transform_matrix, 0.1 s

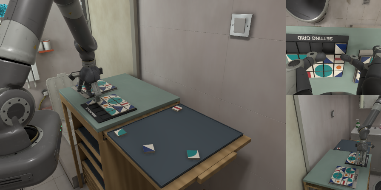R 283 459 897, -2 5 -100, -33 94 5, 41, tips 0 -33 158, 30 119 161, 0 31 161, -30 119 161. Base. Camera 285 -550 1341, 23 88 -41, 96 -27 -3
matrix: -0.945 -0.327 -0.015 0.283 -0.327 0.944 0.050 0.459 -0.002 0.053 -0.999 0.897; gripper: 0.041; thumb: 0.000 -0.033 0.158; index: 0.030 0.119 0.161; middle: 0.000 0.031 0.161; ring: -0.030 0.119 0.161
base: 0.000 0.000 0.000

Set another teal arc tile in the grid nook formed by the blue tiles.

matrix: -0.961 -0.275 -0.012 0.310 -0.275 0.960 0.048 0.418 -0.001 0.049 -0.999 0.905; gripper: 0.042; thumb: 0.000 -0.034 0.158; index: 0.030 0.124 0.158; middle: 0.000 0.031 0.160; ring: -0.030 0.123 0.158
